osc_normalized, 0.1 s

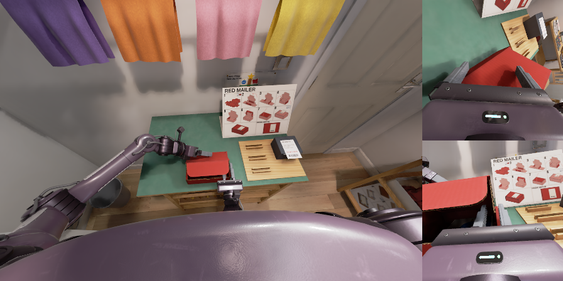R 398 -108 946, 100 -3 9, -2 -100 -3, 26. L 481 10 949, 17 -73 -66, -54 -63 55, 108. Base. Head -5 56. Camera 126 -5 1586, 55 -5 -83, -9 -100 0

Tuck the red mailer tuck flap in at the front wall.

[-0.101, 0.011, -0.004, 0.002, 0.015, 0.015, 0.53, 0.000, 0.000, 0.000, 0.000, 0.000, 0.000, -0.96, 0.000, 0.000, 0.000, 0.000, 0.000]
